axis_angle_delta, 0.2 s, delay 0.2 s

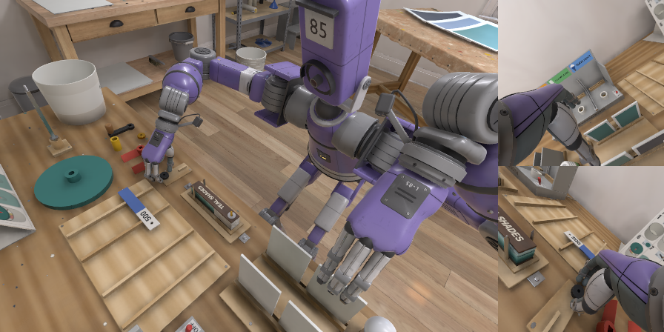R 489 -293 22, -1 0 -100, 97 25 -1, 34, tips 15 22 125, 23 71 126, 6 71 125, -10 40 66. L 499 249 299, 0 0 -100, -100 0 0, 96, tips 15 12 123, 21 -106 124, 4 -106 125, -13 -107 122. Base. Camera 741 256 632, -54 -46 -71, -69 72 7

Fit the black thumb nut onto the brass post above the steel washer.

right position: 0.0 0.0 -0.4; gripper: 2.7; thumb: 0.0 0.6 0.0; index: 0.0 -0.6 0.0; middle: 0.0 -0.5 0.0; ring: 0.0 0.0 0.1
left position: 0.0 0.0 0.0
base: 0.0 0.0 0.0
